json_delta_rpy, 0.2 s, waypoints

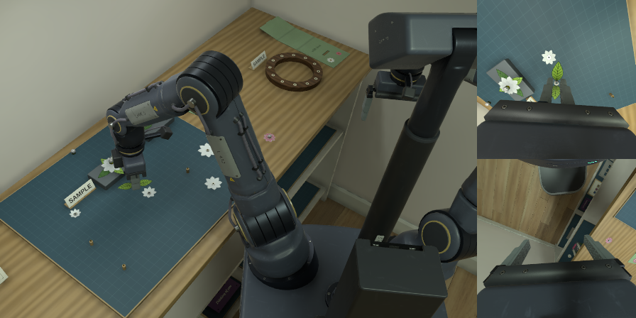R 367 -89 1110, 0 0 -100, 0 100 0, 110. L 216 525 943, -1 0 -100, -92 -39 1, 14. Base. Camera -599 264 1930, 69 1 -73, 8 -99 6

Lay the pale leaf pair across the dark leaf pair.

{"right": {"position": {"x": 0.1, "y": 0.0, "z": 0.0}}, "left": {"position": {"x": 55.5, "y": 3.7, "z": -0.9}, "rotation": {"roll": 0.2, "pitch": -0.4, "yaw": -10.0}, "grip": 0.10}, "base": {"forward": 0.0, "left": 0.1, "turn_left": 0.0}}
